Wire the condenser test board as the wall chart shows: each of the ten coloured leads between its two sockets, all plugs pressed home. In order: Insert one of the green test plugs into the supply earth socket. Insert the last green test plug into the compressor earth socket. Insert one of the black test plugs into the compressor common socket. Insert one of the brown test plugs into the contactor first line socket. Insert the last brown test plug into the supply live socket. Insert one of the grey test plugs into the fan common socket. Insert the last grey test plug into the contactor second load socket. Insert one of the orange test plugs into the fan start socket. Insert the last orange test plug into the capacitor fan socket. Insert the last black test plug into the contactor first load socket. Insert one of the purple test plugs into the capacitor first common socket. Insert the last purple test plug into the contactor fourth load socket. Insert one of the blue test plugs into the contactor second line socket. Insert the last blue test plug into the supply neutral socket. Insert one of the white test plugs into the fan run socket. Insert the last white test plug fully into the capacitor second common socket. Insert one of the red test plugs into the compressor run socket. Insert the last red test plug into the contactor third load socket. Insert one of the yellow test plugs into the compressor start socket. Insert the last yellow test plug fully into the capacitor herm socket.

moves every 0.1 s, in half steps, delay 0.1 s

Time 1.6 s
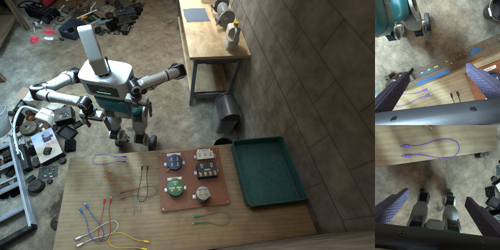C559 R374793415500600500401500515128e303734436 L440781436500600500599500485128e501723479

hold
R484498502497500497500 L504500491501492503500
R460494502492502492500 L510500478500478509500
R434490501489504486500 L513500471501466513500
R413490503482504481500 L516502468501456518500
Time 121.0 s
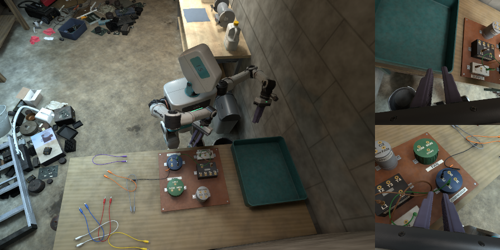C559 R525804393462580453423500564020e496719387 L634787428483582445415460466020e641768534

B500500424
L500500500 B500500427
B500500430
B500500435
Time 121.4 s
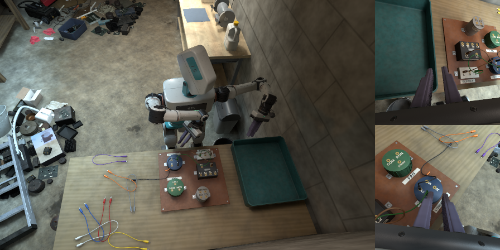C559 R505804393452580464440500580020e475719395 L620787402471582451409460487020e651768503

B500500441
B500500448
R503500499 B500500455
L502500501 B500500463
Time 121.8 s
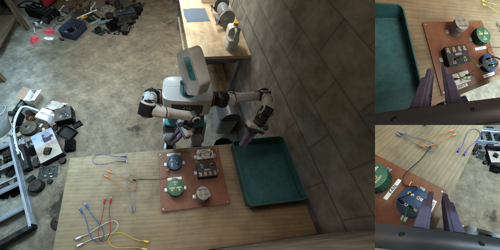C559 R489804397446580474457500590020e458719406 L603787384462582457408460505020e653768473

B500500472
B500500481
L502500501 B500500490
hold
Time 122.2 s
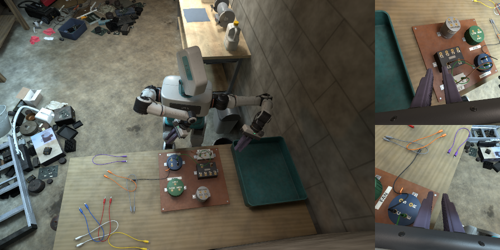C559 R485805399444580477463500593020e455719409 L597787378459582460409460510020e653768466

L501500503
hold
L500498500
hold
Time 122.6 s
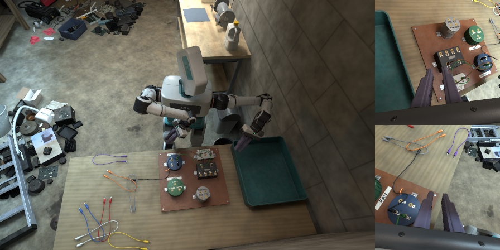C559 R485805399444580477463500593020e454719410 L598787379459582460409460510020e653768465

hold
hold
R487506479494508493500
R476512456488518484500
R467518441481528474500
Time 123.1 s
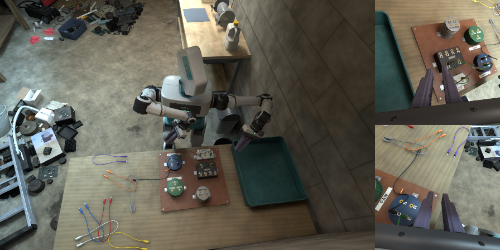C559 R484805397445580477465503594020e452719409 L598787379459582460409460510020e653768465

R462522433474534469500
R461524430473536466500
R463524431473536466500
R463522431473536466500
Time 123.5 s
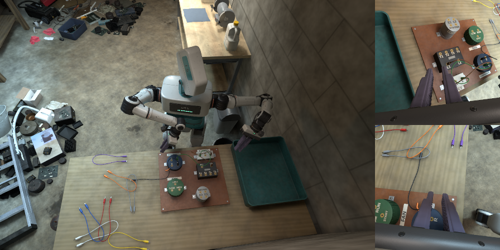C559 R475810381460588474496527596020e431724411 L598787379459582460409460510020e653768465

R461522430472536465500e427522522
R461524430472536465500e433524523
R463524431473536468500
R464524429473536468500
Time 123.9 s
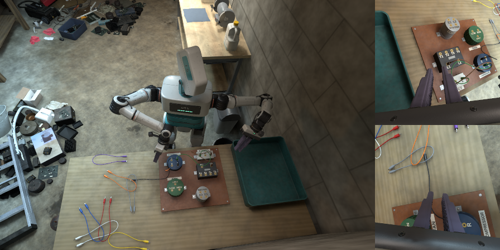C559 R467815367474590466528541587020e419728415 L597787379459582460409460510020e653768465

R462522428472536465500
R461522430472536465500
R463524431471536467500
R464524429471536467500
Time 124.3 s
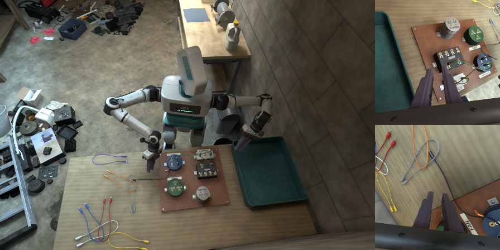C559 R458821349487587452565544562020e405740419 L597787379459582460409460510020e653768465

R464524429473536466500e469542510
R463526431473536466500e475546506
R463528431471536467500e482552501
R466530430471536467500e486554498
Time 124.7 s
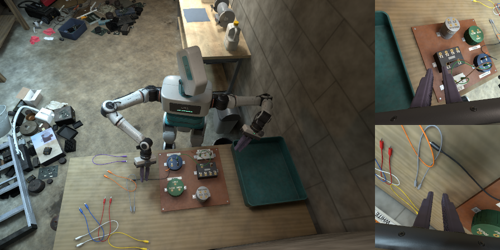C559 R450826336492579440586536535020e400747420 L597787379459582460409460510020e653768465

R467530431472536465500e492558494
R467534433472536465500e498562490
R467538437473536468500
R473540447476530474500
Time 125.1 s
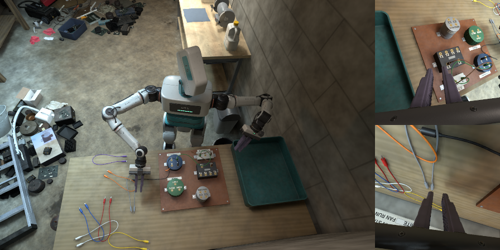C559 R442834320492567427599516503020e398760419 L598787379459582460409460510020e653768465

R483536460482520481500
R493520477489510491500
hold
hold
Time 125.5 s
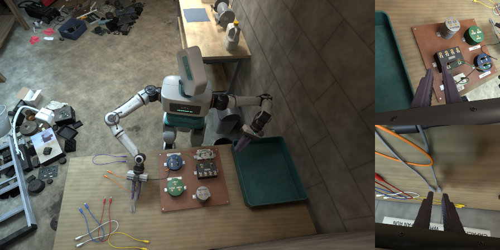C559 R438841312488559420599500486020e400771417 L597787378459582460409460510020e653768465

R500500500500500500500
R499502497
R500504489500494500500
R500506480500488500500
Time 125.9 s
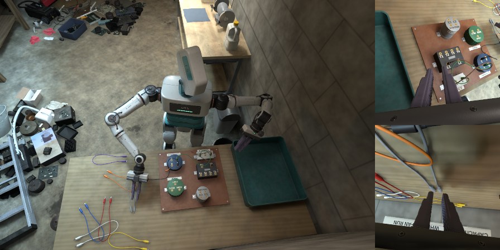C559 R437841311488559420599500485020e400771417 L597787379459582460409460510020e653768465

R498512475500482500500
R500516471500478500500
R500522471501476498500
R502524475501474498500
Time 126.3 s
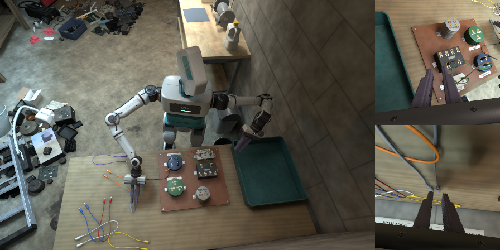C559 R437844305500559419600500500020e400772416 L597787379459582460409460510020e653768465

R500524485500484500500
R499520493
R501512492
R501506487
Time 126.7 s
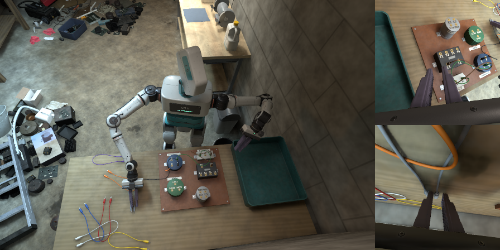C559 R437849302508559420599500510020e402774415 L597787379459582460409460510020e653768465

R500502485
R502502486
R501500487
R501502492
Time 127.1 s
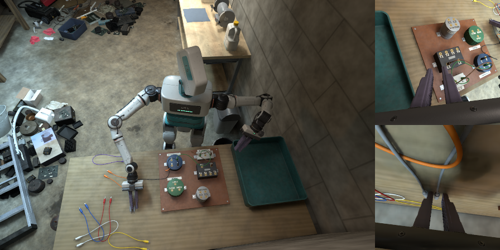C559 R438850299508559420600500510020e404774413 L598787379459582460409460510020e653768465

R500502496
R499502497
hold
R501504498
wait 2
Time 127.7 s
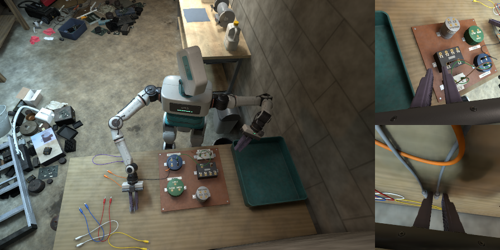C559 R438850298508559420600500510020e405774412 L598787379459582460409460510020e653768465

R501504498500498500480
hold
hold
hold
hold
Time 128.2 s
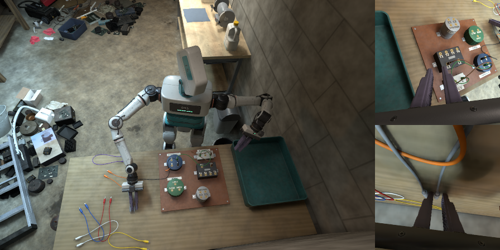C559 R438850298509559420599500511011e405774412 L598787379459582460409460510020e653768465

hold
R499490502
R496464509
R493438525
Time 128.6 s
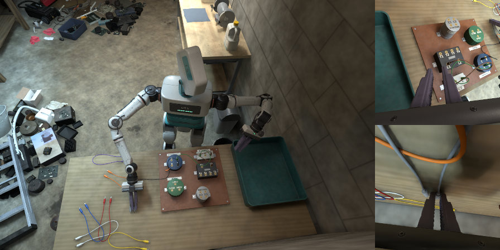C559 R437846299509559420599500511011e403772413 L598787378459582460409460510020e653768465

R490426548
R488424562
R484426570e452454564
R483426571e456456568
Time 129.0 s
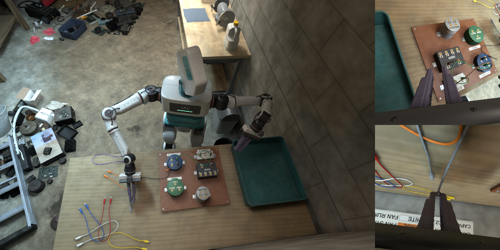C559 R435832309508559419599500510011e395764422 L597787378459582460409460510020e653768465

R484426570e463460569
R485424568e465468574
R487420564e469474574
R487416560e476482568
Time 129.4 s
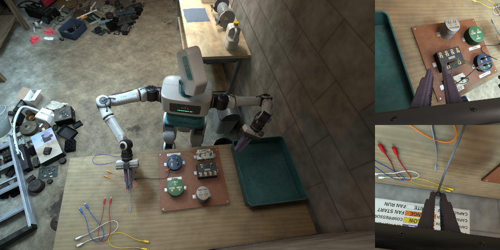C559 R432814325509559419599500510011e386756437 L597787378459582460409460510020e653768465

R488414556e480488565
R489410550e485490557
R489406543e489494550
R491404540e494494539
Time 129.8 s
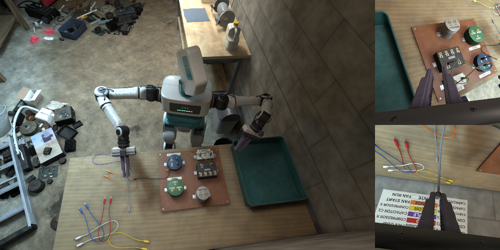C559 R429795337509559420599500511011e381753452 L597787379459582460409460510020e653768465

R493402536e498488530
R492400532
R492398527
R494398524
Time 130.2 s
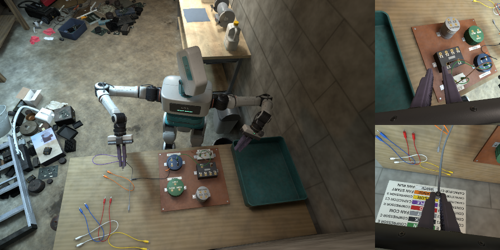C559 R427773345509559420599500511011e381751459 L598787379459582460409460510020e653768465

R495398522
R496396518
R496396514e514456493
R497396512e518448493
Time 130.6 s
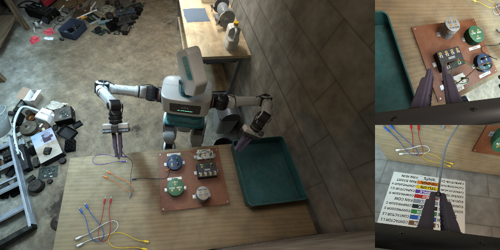C559 R426750349509559420599500511011e382745459 L597787379459582460409460510020e653768465

R498396510
R498398505
R498396504
R499406502
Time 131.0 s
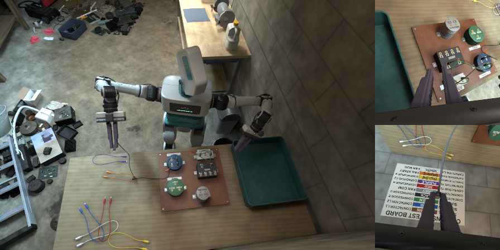C559 R425724351509559420599500511011e389731455 L597787378459582460409460510020e653768465

R499422502e529456489
R500450500e521468496
R500478500
hold
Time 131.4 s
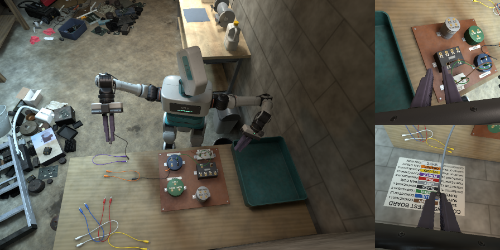C559 R426712352509559420599500511011e393724454 L598787379459582460409460510020e653768465

hold
hold
hold
hold
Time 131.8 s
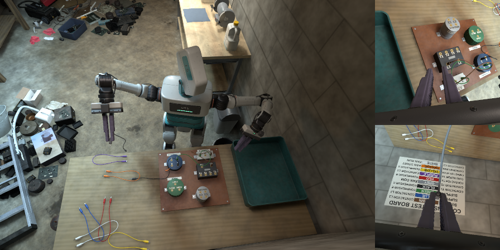C559 R425712352509559420599500511011e393724454 L598787379459582460409460510020e653768465

hold
hold
hold
hold
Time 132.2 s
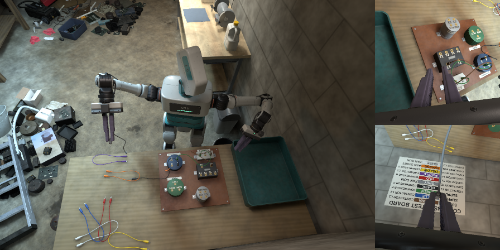C559 R425712352509559420599500511011e393724454 L598787379459582460409460510020e653768465

hold
hold
hold
hold
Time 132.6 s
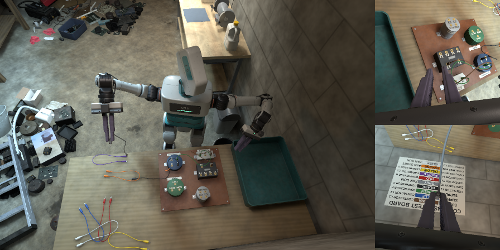C559 R425712352509559420599500511011e393724454 L597787379459582460409460510020e653768465

hold
hold
hold
hold
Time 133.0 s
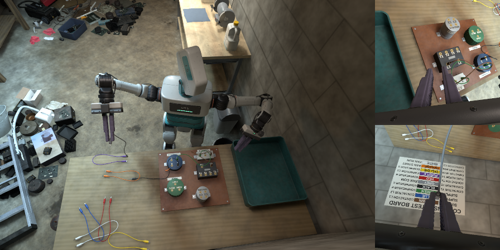C559 R425712352509559420599500511011e393724454 L597787379459582460409460510020e653768465

hold
hold
hold
hold
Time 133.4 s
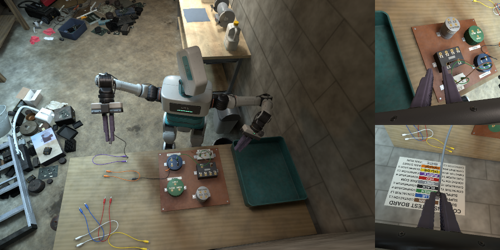C559 R425712352509559420599500511011e393724454 L597787379459582460409460510020e653768465

hold
hold
hold
hold
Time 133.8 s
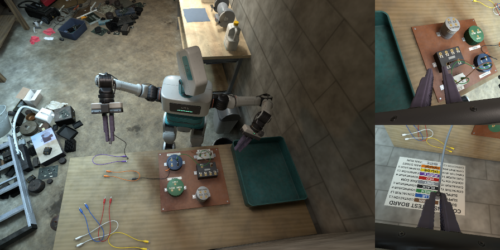C559 R425712352509559420599500511011e393724454 L597787379459582460409460510020e653768465

hold
hold
hold
hold
